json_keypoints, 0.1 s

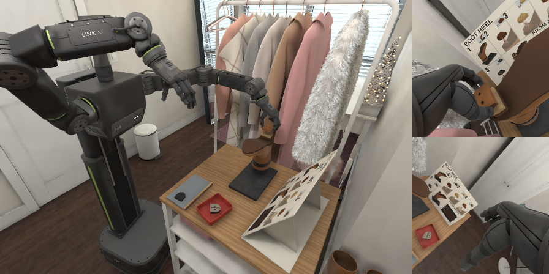R 492 -133 526, 0 0 -100, 100 0 0, 81, tips 13 -10 103, 18 89 104, 3 90 105, -11 90 102, -24 88 86. L 701 287 267, 0 0 -100, -98 20 0, 39, tips 13 -13 104, 20 -65 105, 5 -65 105, -8 -36 47, -18 -35 43. Base. Camera 812 -615 761, -37 76 -53, 90 43 -1
{"right": {"points": [492.4, -132.9, 646.4, 441.8, -132.9, 526.5, 542.4, -133.0, 526.3], "thumb": [12.5, -10.4, 103.3], "index": [17.8, 89.0, 104.3], "middle": [3.3, 89.6, 105.3], "ring": [-10.5, 89.9, 102.2], "little": [-23.7, 87.8, 85.8]}, "left": {"points": [701.3, 287.4, 386.9, 672.0, 293.4, 267.0, 729.8, 281.5, 266.8], "thumb": [12.6, -13.3, 104.4], "index": [20.3, -64.8, 105.2], "middle": [5.2, -65.0, 105.3], "ring": [-8.4, -35.9, 46.9], "little": [-18.4, -35.4, 42.8]}, "base": [0.0, 0.0, 0.000]}

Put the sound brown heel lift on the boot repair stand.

{"right": {"points": [492.3, -133.0, 646.5, 441.7, -132.8, 526.6, 542.3, -133.0, 526.4]}, "left": {"points": [701.7, 287.2, 380.4, 679.7, 291.7, 260.5, 722.9, 282.7, 260.3], "thumb": [13.9, -29.2, 101.4], "index": [19.6, -56.7, 104.1], "middle": [5.0, -56.9, 103.3], "ring": [-8.5, -35.7, 46.8], "little": [-18.1, -35.4, 42.7]}, "base": [-0.1, 0.1, 0.000]}
